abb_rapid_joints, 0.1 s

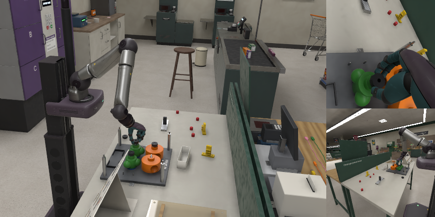R joints 2 53 -44 115 -93 -70 27, 410 -134 114, -1 0 -100, 64 76 -1, 25, tips 15 25 124, 24 65 125, 6 65 125, -10 43 56, -22 42 51. Torso joints 829. Base. Camera 724 -1582 964, -11 91 -40, 99 13 4
MoveAbsJ [2.2,53.0,-43.8,115.3,-93.1,-69.7,27.2], vmax, fine, tool0;
g_MoveTo 25.0;
Set_thumb [14.6,25.1,124.4];
Set_index [23.7,65.3,125.4];
Set_middle [6.3,65.0,125.2];
Set_ring [-10.1,42.7,55.8];
Set_little [-21.8,41.5,50.9];
Set_torso [828.7];
Set_base [0.0,0.0,0.0];

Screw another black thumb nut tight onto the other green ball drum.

MoveAbsJ [0.5,50.5,-42.8,123.3,-77.5,-61.1,34.2], vmax, fine, tool0;
g_MoveTo 10.4;
Set_thumb [16.5,45.1,119.2];
Set_index [22.3,54.8,122.3];
Set_middle [6.1,56.5,121.9];
Set_ring [-10.2,43.0,55.6];
Set_little [-21.2,40.7,51.7];
Set_base [-0.2,0.0,0.0];
